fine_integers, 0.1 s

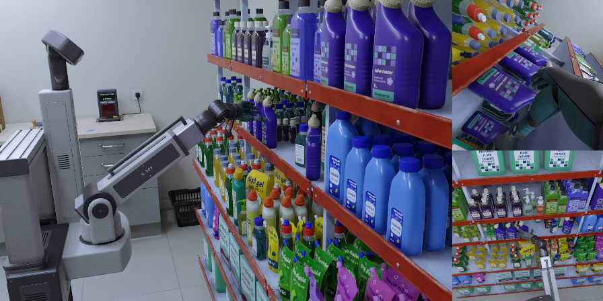R 704 163 460, 98 1 -20, -1 100 -2, 93, tips 15 -10 122, 21 114 113, 4 106 123, -12 106 119, -28 102 98. Base. Camera 167 -1565 832, 21 94 -27, 97 -23 -4
70371,16252,45955,-267,17750,-130,9310,1469,-1027,12188,2076,11351,11348,448,10597,12289,-1249,10572,11911,-2841,10203,9791,0,0,0

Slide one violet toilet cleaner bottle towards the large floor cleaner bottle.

71059,12524,47485,-531,17252,300,9310,1464,-1109,12208,2075,10796,11706,452,10572,12242,-1257,10587,11906,-2824,10230,9771,18,12,0
